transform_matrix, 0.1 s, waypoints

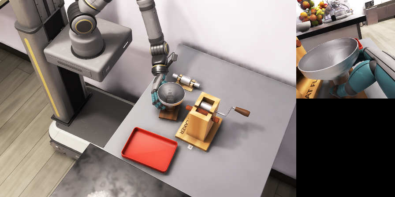R 491 -116 829, 81 -34 -48, -38 -92 0, 54, tips 13 5 104, 17 72 106, 3 71 105. Camera 756 -797 1852, -27 52 -81, 90 44 -1
matrix: 0.443 -0.383 0.810 0.491 -0.184 -0.924 -0.336 -0.116 0.877 0.000 -0.480 0.829; gripper: 0.054; thumb: 0.013 0.005 0.104; index: 0.017 0.072 0.106; middle: 0.003 0.071 0.105

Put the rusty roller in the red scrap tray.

matrix: 0.438 -0.392 0.809 0.491 -0.179 -0.920 -0.349 -0.116 0.881 0.008 -0.473 0.829; gripper: 0.066; thumb: 0.012 0.000 0.104; index: 0.017 0.079 0.105; middle: 0.003 0.078 0.105
